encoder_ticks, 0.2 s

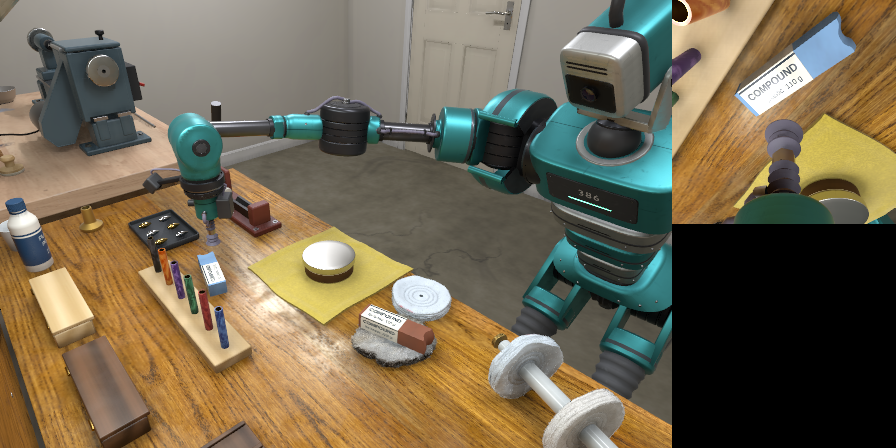R joints 129 46 -88 34 -93 97 -153, 581 -416 83, 0 0 -100, -63 -78 0, 40. Torso joints 304. Camera 853 246 508, -55 -67 -50, -76 64 -2
3518,2571,1051,2435,987,3156,303,40,304

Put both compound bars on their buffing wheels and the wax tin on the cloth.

3485,2558,1053,2390,989,3123,273,0,304
